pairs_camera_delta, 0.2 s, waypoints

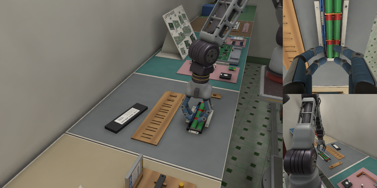R 206 82 943, 0 87 49, 92 19 -35, 25, tips 18 -23 145, 18 17 145, -18 19 145, -18 -18 145. Base. Camera 583, 0 -87 -49

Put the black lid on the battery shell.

position x=+0 y=+0 z=+0 grip=+101 thumb thumb_x=+1 thumb_y=-48 thumb_z=+3 index index_x=+0 index_y=+56 index_z=+3 middle middle_x=+0 middle_y=+52 middle_z=+4 ring ring_x=+0 ring_y=-51 ring_z=+4 | base forward=+0 left=+0 turn_left=+0.0
